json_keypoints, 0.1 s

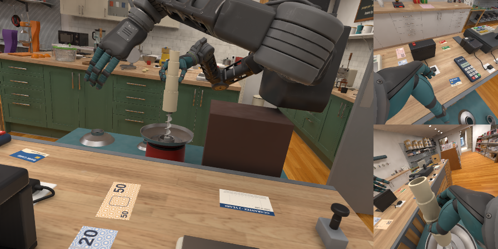R 436 -1 380, 0 76 -65, 100 0 -1, 42, tips 15 15 124, 23 72 125, 6 72 125, -10 43 55. L 561 343 435, 46 -40 -80, -20 -92 34, 96, tips 15 12 123, 21 -106 124, 4 -106 125, -13 -107 122. Base. Camera 301 950 523, 5 -95 -32, -99 -10 12
{"right": {"points": [436.1, -92.3, 458.4, 404.8, -1.0, 380.5, 467.0, -1.2, 380.1], "thumb": [15.1, 14.8, 124.3], "index": [23.4, 71.7, 125.0], "middle": [6.1, 72.2, 124.9], "ring": [-9.9, 42.9, 55.5]}, "left": {"points": [505.8, 390.4, 530.8, 549.2, 289.6, 455.2, 572.1, 396.1, 415.3], "thumb": [15.0, 12.0, 123.1], "index": [21.1, -105.7, 124.2], "middle": [4.0, -106.2, 125.3], "ring": [-12.6, -106.9, 121.5]}, "base": [0.0, 0.0, 0.000]}

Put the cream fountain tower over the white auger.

{"right": {"points": [436.0, -92.2, 412.4, 412.3, -1.0, 334.4, 459.6, -1.2, 334.2], "thumb": [20.1, 59.0, 109.2], "index": [21.0, 49.2, 118.1], "middle": [5.5, 50.7, 116.7], "ring": [-9.9, 42.9, 55.4]}, "left": {"points": [506.2, 390.2, 530.9, 549.6, 289.4, 455.2, 572.5, 396.0, 415.5]}, "base": [-0.2, 0.0, 0.000]}
